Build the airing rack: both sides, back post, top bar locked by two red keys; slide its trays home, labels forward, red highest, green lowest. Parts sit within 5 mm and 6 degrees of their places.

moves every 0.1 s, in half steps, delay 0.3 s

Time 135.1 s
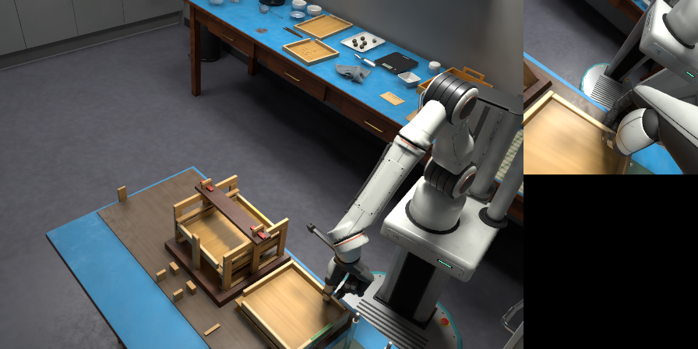C541 R575801465471593476570538561007t521552676i534580677m509581677r486557585l470557577e625651499

Rl502497501
hold
hold
hold
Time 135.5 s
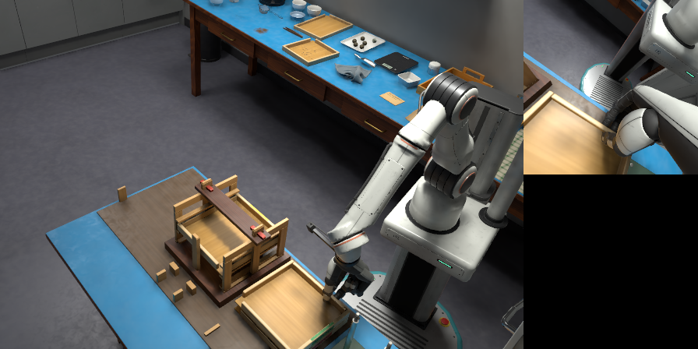C541 R575801465471593476570538561006t521552676i534580677m509581677r486558583l471554577e625651499

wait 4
R503484500502498504500
R506468499506498509500
R514446505506498509500
R522428514504498505500
R530412523502496504500
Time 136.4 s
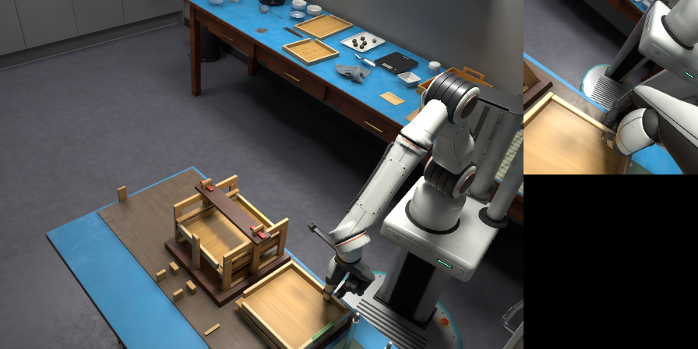C541 R575798464469592477568538562006t521552676i534580677m508580677r486558583l471554577e628650500

R536402532500492503500
R534396538500490500500
R528398543500488500500
R520400547502484501500
